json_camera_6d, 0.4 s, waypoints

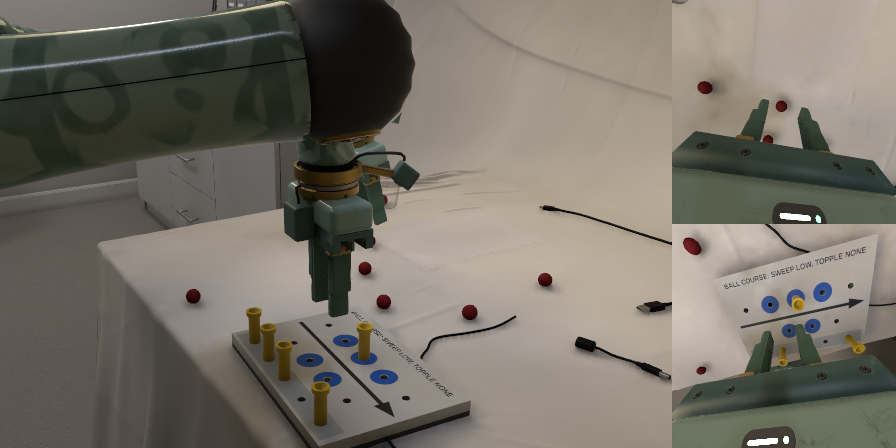R -7 80 786, 1 94 34, 45 30 -84, 32. L 56 -21 1150, 23 87 44, 45 30 -84, 42. Base. Camera 1168, 0 -94 -34
{"right": {"position": [-0.007, 0.080, 0.786], "rotation": [0.891, -0.160, 0.424, 0.453, 0.298, -0.840], "gripper": 0.032}, "left": {"position": [0.056, -0.021, 1.150], "rotation": [0.864, -0.390, 0.319, 0.448, 0.303, -0.841], "gripper": 0.042}, "base": [0.000, 0.000, 0.000]}

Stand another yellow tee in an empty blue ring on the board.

{"right": {"position": [-0.095, 0.074, 0.809], "rotation": [0.891, -0.159, 0.425, 0.454, 0.298, -0.840], "gripper": 0.032}, "left": {"position": [0.056, -0.021, 1.150], "rotation": [0.864, -0.390, 0.319, 0.448, 0.303, -0.841], "gripper": 0.042}, "base": [0.000, 0.000, 0.000]}
